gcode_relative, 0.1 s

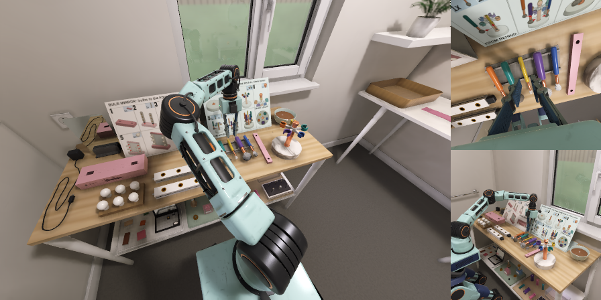R 564 -109 114, -16 0 -99, -2 -100 1, 26. Base. Head -18 47. Camera -4 110 623, 65 -21 -73, -31 -95 0

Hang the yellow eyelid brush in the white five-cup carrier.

G91 G1 X0.4 Y0.8 Z-0.9 A-0.1 B0.6 C0.2 S25.7
